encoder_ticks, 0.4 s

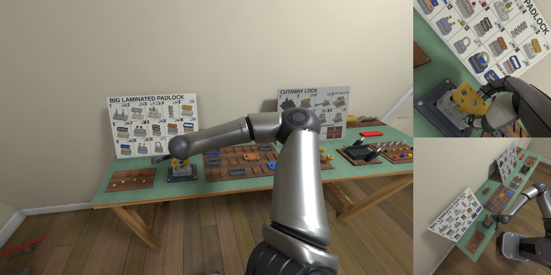R joints 133 47 45 118 -109 -67 97, 507 -167 84, 1 2 -100, 90 -43 0, 35, tips 12 16 104, 20 63 105, 5 63 105, -9 35 47. Torso joints 711. Base. Head -32 40. Camera 123 -47 543, 65 -41 -64, -53 -85 0
3558,2585,2560,3390,803,1283,3154,35,12,16,104,20,63,105,5,63,105,-9,35,47,711,0,0,2048,1683,2502

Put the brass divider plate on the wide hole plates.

3547,2594,2554,3397,782,1303,3173,20,15,38,99,19,51,103,5,52,102,-8,35,48,711,0,0,2048,1685,2502
